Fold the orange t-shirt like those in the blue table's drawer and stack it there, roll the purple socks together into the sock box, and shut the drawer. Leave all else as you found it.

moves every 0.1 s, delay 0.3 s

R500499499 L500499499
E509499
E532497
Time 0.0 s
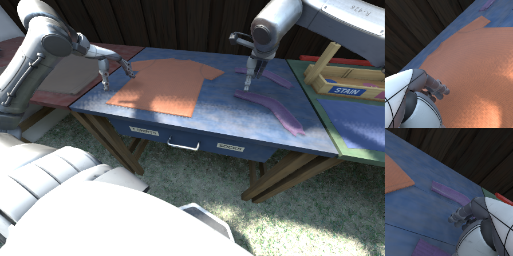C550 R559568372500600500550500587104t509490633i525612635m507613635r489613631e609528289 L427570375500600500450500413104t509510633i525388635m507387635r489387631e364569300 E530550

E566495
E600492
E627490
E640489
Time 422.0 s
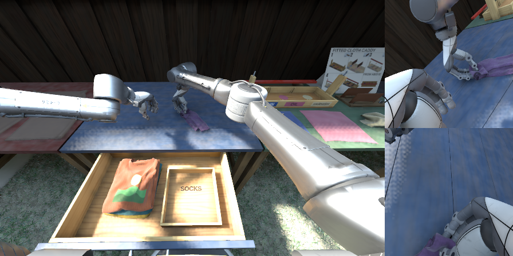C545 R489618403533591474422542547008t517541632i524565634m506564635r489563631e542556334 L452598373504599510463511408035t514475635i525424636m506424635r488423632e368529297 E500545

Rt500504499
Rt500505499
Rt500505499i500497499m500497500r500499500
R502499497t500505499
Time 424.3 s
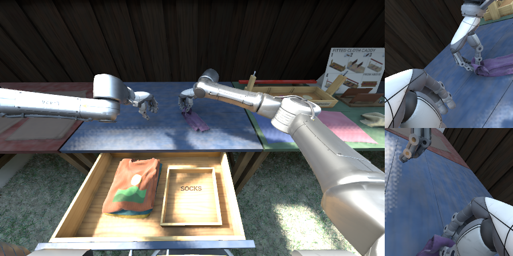C545 R492613401494600499419495558005t517542633i525564635m506563635r489559631e585566331 L452598373504599510463511408035t514475635i525424636m506424635r488423632e368529297 E500545

R508498491512506516500t500507498
R509499491512506516500t500507498
R508500490513506516500t500507498
R509502490514506515500t500507498
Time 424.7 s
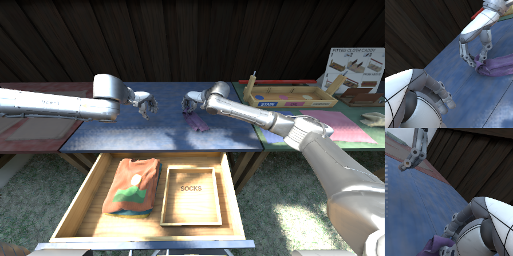C545 R495611398469593519428465560005t517542633i525564635m506562635r489558631e598580322 L452598373504599510463511408035t514475635i525424636m506424635r488423632e368529297 E500545

R507502491511505512500t500508498
R504501495t500508497
R501499498t500508497
Rt500508497i499494498r500499500
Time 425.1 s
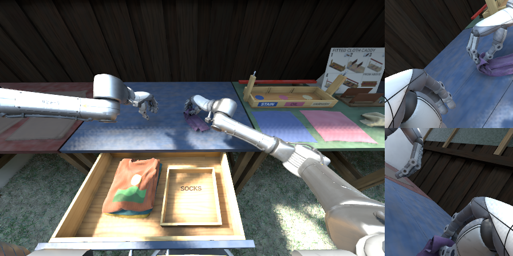C545 R498611396454580538443441557004t517542633i525563635m506562635r489558631e601602309 L452598373504599510463511408035t514475635i525424636m506424635r488423632e368529297 E500545

Rt500508497
Rt500508498
Rt500508498
R500499500t500508498
Rt500508497
Rt500508497m500495498
Rt500508497
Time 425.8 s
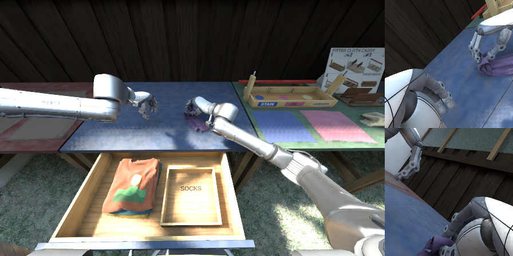C545 R498611395452578540446437556004t517543633i524563635m506562635r489557631e601608305 L452598373504599510463511407035t514475635i525424636m506424635r488423632e368529297 E500545

Rt500508497
R501499499501500501500t500508497
R504500495505502505500t500508497
R507501491509504509500t500508497
R508503488509506508500t500508497
R508503488506508506500t500508497
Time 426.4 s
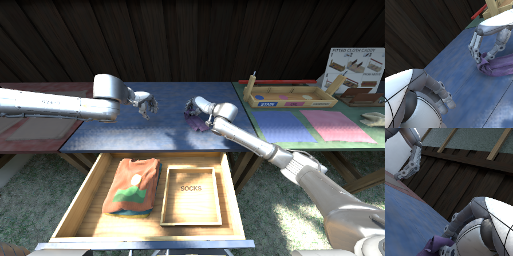C545 R498611396451577540446437556004t517543633i524563635m506562635r489557631e600608305 L452598373504599510463511407035t514475635i525424636m506424635r488423632e368529297 E500545

R507503488503507503500t500508498
R507504489501506501500t500508498
R507504489500505500500t500508498
R506504490500505500500t500508497
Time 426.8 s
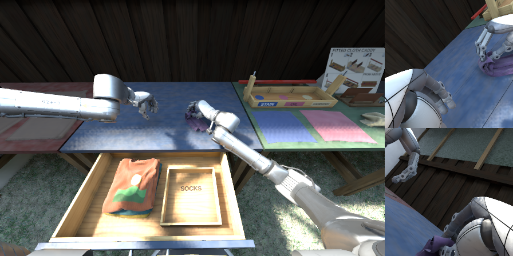C545 R500611393448568551456427552004t517543633i524563635m506562635r489557631e595623293 L452598373504599510463511408035t514475635i525424636m506424635r488423632e368529297 E500545

R505503492500504500500t500508497
R503503493500503500500t500508497
R503502494500503500500t500508497
R503502495t500508497
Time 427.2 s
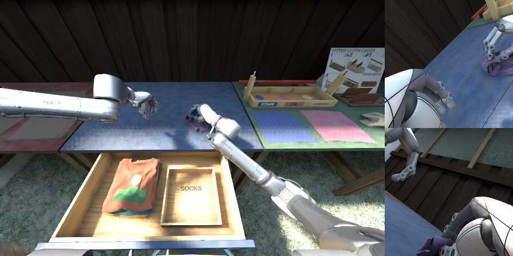C545 R503613389451567556461426555004t517543634i524563635m506562635r489557631e592630285 L452598373504599510464511407035t514475635i525424636m506424635r488423632e368529297 E500545

R502501497t500508497
R501500498500501500500t500508497
Rt500508498
Rt500508498
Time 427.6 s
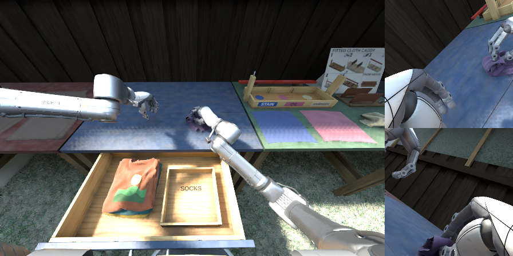C545 R505615386454567558464426557004t517542633i524563635m506562635r489557631e590633281 L452598373504599510464511407035t514475635i525424636m506424635r488423632e368529297 E500545

Rt500508498
R501499499498499499500t500505498i500496499m500497499r500502500
R501499498496499497500t499499500i500499500m500501500r500506500
R502499498495500496500t499494501i500502501m500503500r500508500
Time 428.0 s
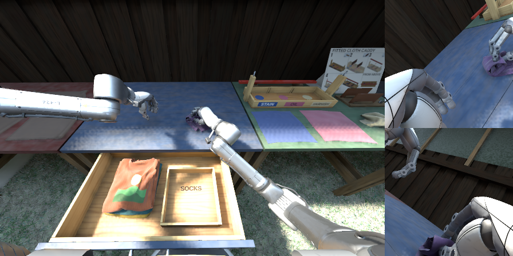C545 R505615386454567558464426557004t517542634i524563635m506562635r489557631e589633281 L452598373504599510464511407035t514475635i525424636m506424635r488423632e368529297 E500545

R502499498495500496500t499495501i500501501m500502500r500506500
R501499498494500495500t499492500i500505500m500505499r500506500
R501498498492499494500t499492500i500507500m500507500r500507500
R502497498491499494500r500507500
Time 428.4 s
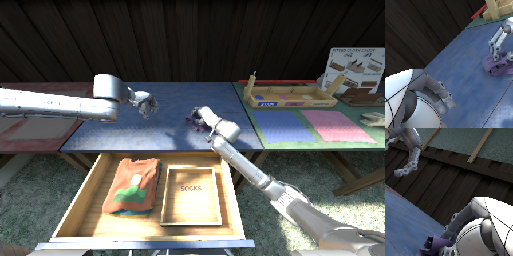C545 R505615386456571555462430560007t517540634i525563635m507563636r489562631e592631283 L452598373504599510463511407035t514475635i525424636m506424635r488423632e368529297 E500545

R502498498491499494500
R501499497491499494500
R501498498491499493500
R502497498491500493500t499497500i500504500m500504500r500503500
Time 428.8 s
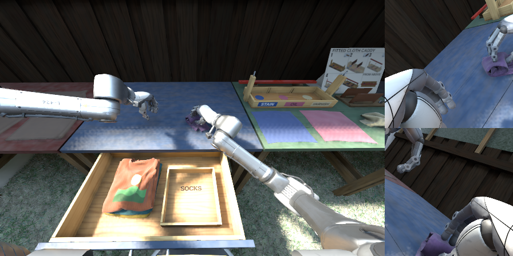C545 R506615385462580547456440567023t515531634i525570636m507570635r489570631e596625290 L452598373504599510464511407035t514475635i525424636m506424635r488423632e368529297 E500545

R502497498491500494500t499494500i500506500m500506500r500506500
R502497498491499494500
R501497498491499494500m500503500
R501497498491499494500
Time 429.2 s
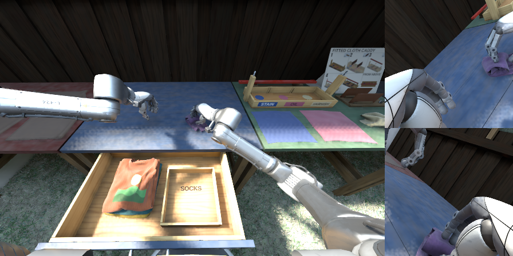C545 R506615384469588536451453573026t515529634i525572636m507572636r488573631e598618297 L452598373504599510464511407035t514475635i525424636m506424635r488423632e368529297 E500545

R501498498491499493500
R502497498491499493500t500497500i500503500m500503500r500503500
R501496499491500493500
R501496499491500494500i500503500m500503500
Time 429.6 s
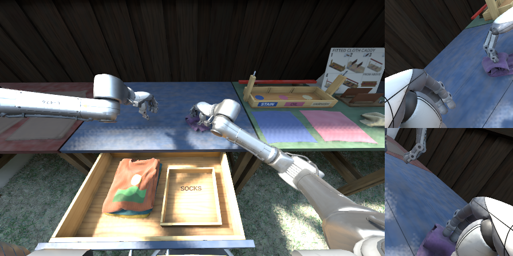C545 R507615383476594524447467578037t514524634i525577636m507577636r488578631e599610304 L452598373504599510464511407035t514475635i525424636m506424635r488423632e368529297 E500545

R500495499491499494500
R500493501493499494500t500499500
R498490502494500496500
R497489503495500497500
